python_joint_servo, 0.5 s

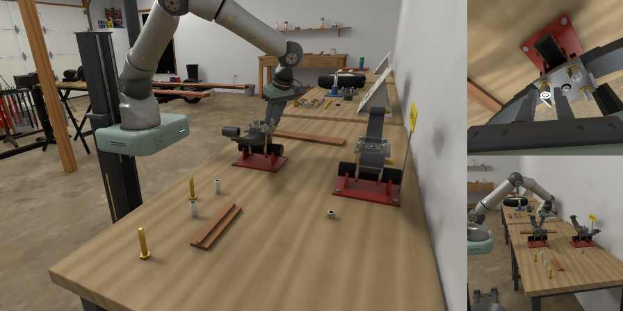R joints 21 44 43 92 -15 69 -126, 532 112 964, -30 18 -94, -51 -86 0, 28. Torso joints 534. Base. Camera 830 -833 1216, -40 84 -37, 91 42 -3
arm.servo_j([0.372, 0.764, 0.746, 1.605, -0.255, 1.196, -2.204])
arm.gripper.move(0.028)
torso.move(0.534)
base.move(0.000, 0.000, 0.000)

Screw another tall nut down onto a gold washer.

arm.servo_j([0.282, 0.579, 0.665, 1.831, -0.444, 0.886, -2.017])
